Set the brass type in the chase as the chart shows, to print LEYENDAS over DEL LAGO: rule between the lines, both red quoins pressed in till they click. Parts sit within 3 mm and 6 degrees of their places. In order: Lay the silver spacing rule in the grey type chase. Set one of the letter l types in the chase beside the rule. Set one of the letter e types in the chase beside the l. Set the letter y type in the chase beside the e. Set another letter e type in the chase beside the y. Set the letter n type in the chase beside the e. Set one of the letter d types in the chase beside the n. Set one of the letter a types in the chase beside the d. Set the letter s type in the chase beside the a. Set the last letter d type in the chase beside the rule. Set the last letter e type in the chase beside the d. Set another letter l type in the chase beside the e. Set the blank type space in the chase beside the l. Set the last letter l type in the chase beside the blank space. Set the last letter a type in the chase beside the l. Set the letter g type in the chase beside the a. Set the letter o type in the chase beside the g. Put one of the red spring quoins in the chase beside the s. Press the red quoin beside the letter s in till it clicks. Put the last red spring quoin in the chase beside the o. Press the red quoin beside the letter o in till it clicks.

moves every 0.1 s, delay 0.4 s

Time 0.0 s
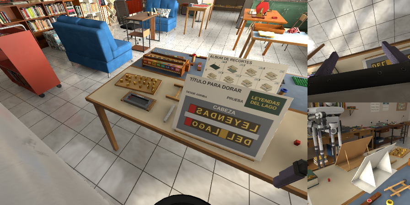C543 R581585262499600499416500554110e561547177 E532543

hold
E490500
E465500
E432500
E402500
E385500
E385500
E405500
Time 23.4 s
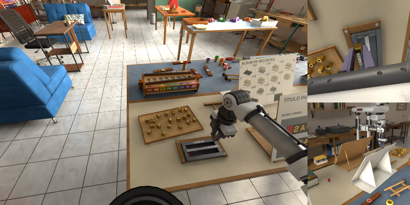C543 R571634329500600500515500401020e586576242 E492543

hold
hold
R499501500
R499504500501499501500
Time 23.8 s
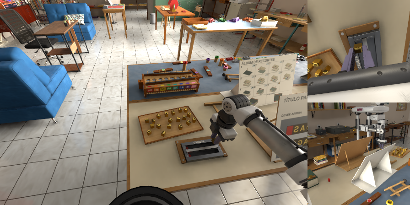C543 R571637328500600500514500401020e586577240 E492543

R499509499
R500512497
R501511498
R501508500
R500505501
R500503501
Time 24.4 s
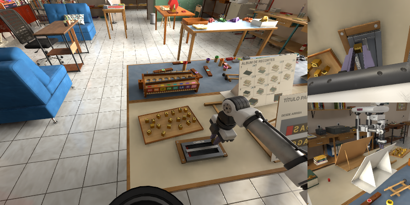C543 R570639328499600501515501401020e586579240 E492543

hold
hold
hold
R500500500500500500510
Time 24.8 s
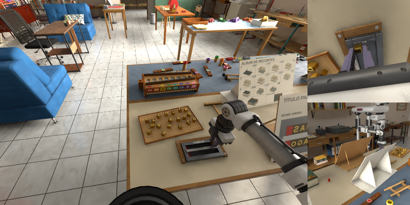C543 R571643328499600501515501401020e586581239 E492543

R500500500500500500504
hold
hold
hold
hold
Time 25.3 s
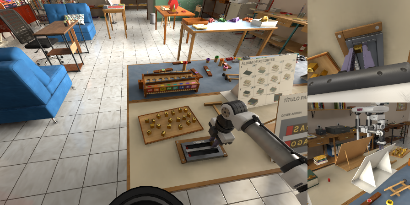C543 R571643328499600500515501401021e586581239 E492543

hold
R500491500
R498481501500501500500
R490474502500505500500
R479473505500509500500e500482510
R466477508500514500500
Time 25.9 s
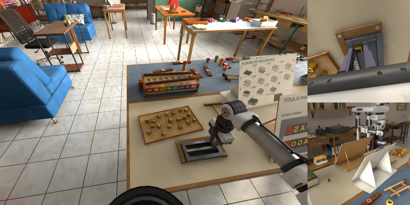C543 R571643328499600501515501401024e586581239 E492543

R457483511500517500500
R452491512500518500500e499492529
R450496513500519501500e497492534
R449498513500519501500e496494536
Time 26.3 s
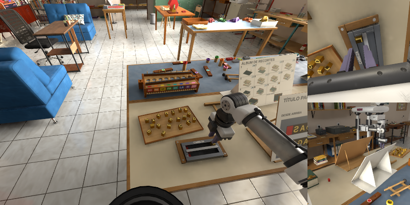C543 R566634329499600501508501400024e586576241 E492543

R449499512500519501500e494496538
R450501512500519501500e492495539
R451504512499519501500e489496542
R453506511500517501500e487499541
